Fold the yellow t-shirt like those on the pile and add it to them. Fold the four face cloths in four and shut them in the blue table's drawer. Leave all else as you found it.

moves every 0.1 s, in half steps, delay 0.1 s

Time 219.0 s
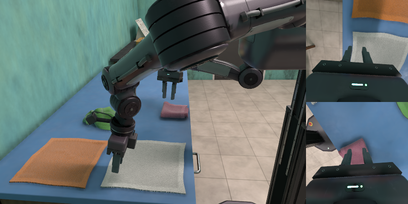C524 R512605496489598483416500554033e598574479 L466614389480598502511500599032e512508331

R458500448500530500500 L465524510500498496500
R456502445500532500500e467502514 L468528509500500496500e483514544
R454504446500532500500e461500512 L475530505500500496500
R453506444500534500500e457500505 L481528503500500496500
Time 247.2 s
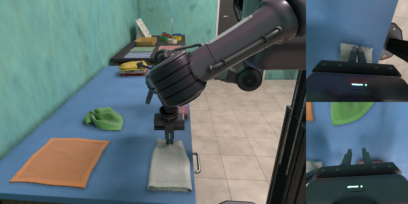C524 R490607495465594501506501600032e594574471 L512627440501598518600500493005e512534357

L500486479506500499500
L502478478509500500500
L502474478509500500500
L501474477509500500500
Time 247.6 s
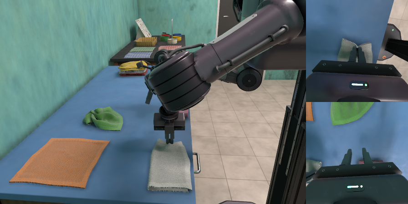C524 R490606494465594501506501600032e595574471 L512623435501597524600500494005e513532348

L500472475509500500500
L499470473509500500500
L498470471511500499500
L500470470511500499500
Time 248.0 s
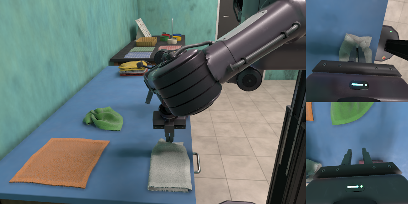C524 R490606495465594501506501600032e595574471 L511617430502595531600500494005e516529337

L501468470512500500500
L500470470512500500500
L501482481
L502494495502500499500
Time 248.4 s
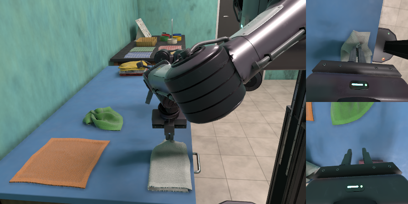C524 R490606494465594502506501600032e595574471 L511611424502593537600501494005e520526327

hold
hold
hold
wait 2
L503504510498500501500
